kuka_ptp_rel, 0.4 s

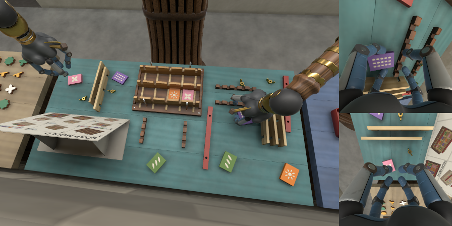R joints 90 90 -116 131 72 -70 89, 427 -447 987, 1 0 -100, 71 -70 0, 30, tips 0 -25 178, 25 0 179, 0 25 179, -25 0 179. L joints 68 77 -121 102 85 -74 100, 489 379 850, -30 -9 -95, -43 -88 22, 70, tips 0 40 179, 50 1 179, -1 -49 179, -42 0 179. Torso joints 461. Base. Camera 804 115 1604, -32 -9 -94, -11 99 -6

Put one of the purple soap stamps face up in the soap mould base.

R: PTP_REL {A1 0.01, A2 -0.09, A3 -0.13, A4 -0.05, A5 -0.15, A6 0.06, A7 0.00}
L: PTP_REL {A1 0.30, A2 1.90, A3 0.53, A4 2.31, A5 0.89, A6 -0.02, A7 -2.14}
L: GRIP(47.5)
L: SET_thumb({thumb_x 0.0, thumb_y -2.8, thumb_z -1.7})
L: SET_index({index_x -6.6, index_y 0.3, index_z -1.0})
L: SET_middle({middle_x -0.2, middle_y 6.7, middle_z -1.0})
L: SET_ring({ring_x 2.5, ring_y 0.0, ring_z -1.5})
SET_torso({t1 1.2})
